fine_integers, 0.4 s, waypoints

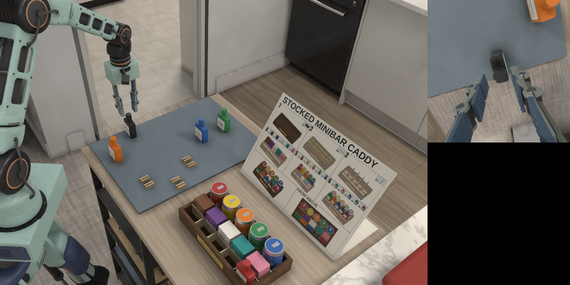R 220 479 1013, 0 0 -100, -82 -58 -1, 36. Base. Camera 541 -671 1909, -1 74 -67, 100 4 2
22031,47884,101276,-27854,14422,-26,3609,0,0,0

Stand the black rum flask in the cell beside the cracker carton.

22017,47819,98501,-27853,14421,-27,3610,-54,20,0
